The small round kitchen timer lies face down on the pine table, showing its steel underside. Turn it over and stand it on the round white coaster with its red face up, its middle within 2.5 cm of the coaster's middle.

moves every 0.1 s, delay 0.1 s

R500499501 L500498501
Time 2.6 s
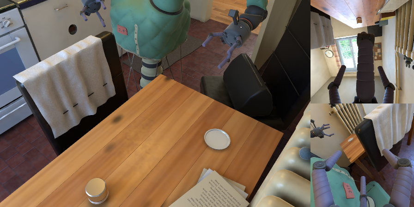C545 R430635525540526412410491457102e386536598 L547623430433529432574533441102e569523492

R500498501 L500499501
L500501502
Re504499501 L500505502e500507500
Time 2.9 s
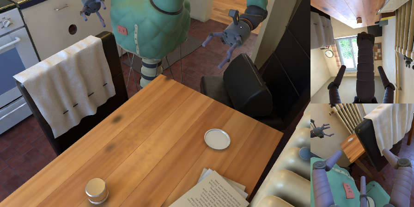C545 R430634525540526412410491457102e386536598 L547623430433529432574533441102e569522492

Re507499501 L500509502e500511500
Re510499502 L500512501e499514500
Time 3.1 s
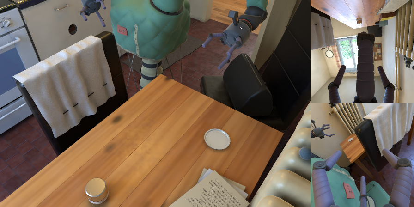C545 R430634525540526412410491457102e386536598 L547624430433529432574533441102e570523491

Re512498503 L500513501e499516500
Re514498503 L500516501e500519500
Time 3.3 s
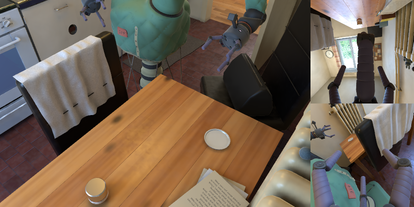C545 R430634525540526412410491457102e388536598 L547627430433529432574533441102e569526492

Re517498504 L500519501e500521500
Re519498505 L500521501e500523500
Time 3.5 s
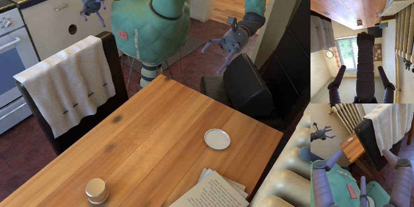C545 R430634525539526412410491457102e392535599 L547631430432529432574533441102e569531492

Re521499506 L500523501e500525500
Re523499507 L500524502e500526500
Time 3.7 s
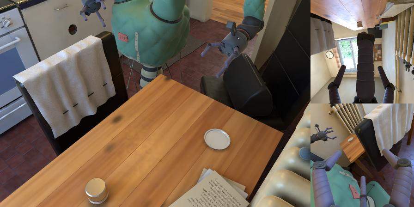C545 R430634525539526412410491457102e394535600 L547635430432529432574533441102e569533491

Re524500507 L500524501e500526500
Re525501508 L500524501e500526500
